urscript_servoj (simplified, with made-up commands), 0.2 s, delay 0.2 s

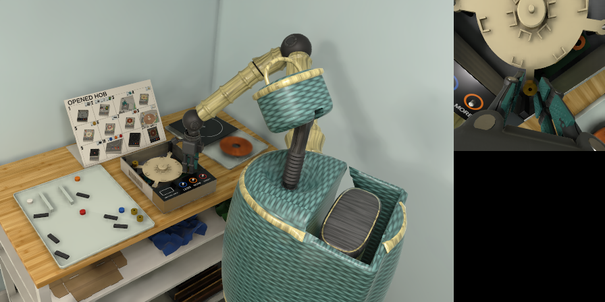R joints 141 49 13 120 -75 -48 31, 601 -384 71, 0 0 -100, 22 -98 0, 30. Torso joints 684. Base. Camera -215 926 1233, 37 -74 -57, -86 -50 10
servoj([2.4567, 0.8612, 0.2336, 2.1030, -1.3038, -0.8382, 0.5393])
rq_move(186)
set_torso([0.684])
set_base([0.000, 0.000, 0.0000])

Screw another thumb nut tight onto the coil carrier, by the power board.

servoj([2.4279, 0.9319, 0.3025, 2.1016, -1.3494, -0.9111, -0.2813])
set_torso([0.683])
set_base([0.000, 0.000, -0.0002])
